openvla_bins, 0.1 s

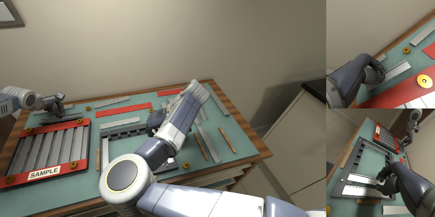R -19 110 615, 0 71 71, -100 -4 4, 10, tips 15 34 124, 24 59 125, 7 59 126, -10 40 66, -22 39 59. L -474 28 735, 0 70 72, 25 70 -67, 0, tips 15 -40 124, 24 -52 125, 6 -53 125, -10 -41 57, -21 -41 52. Base. Camera 1456, 0 -69 -72

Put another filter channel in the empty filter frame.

137 122 133 128 148 150 27 128 128 128 128 128 128 128 128 128 128 128 128 128 128 128 136 127 119 128 136 136 0 128 128 128 128 128 128 128 128 128 128 127 127 128 128 128 128 128 128
